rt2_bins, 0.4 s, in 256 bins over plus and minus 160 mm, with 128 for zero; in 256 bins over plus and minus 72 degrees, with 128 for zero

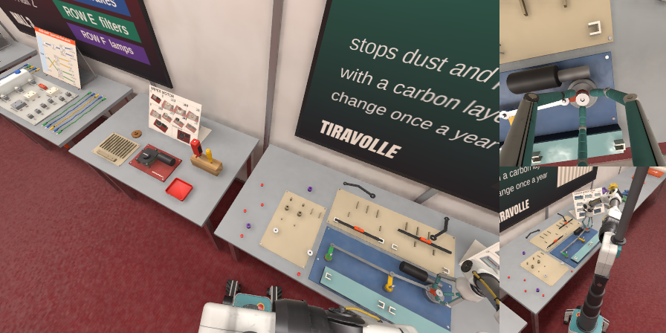R 232 -808 55, -1 0 -100, -88 -48 1, 33, tips 0 -23 199, 20 12 200, -20 11 200. Base. Camera 44 -5 1179, 55 8 -83, 13 -99 -1

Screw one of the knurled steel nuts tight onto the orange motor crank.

0 128 128 128 128 127 216 206 128 128 128 128 128 128 128 128 128 128 128 128
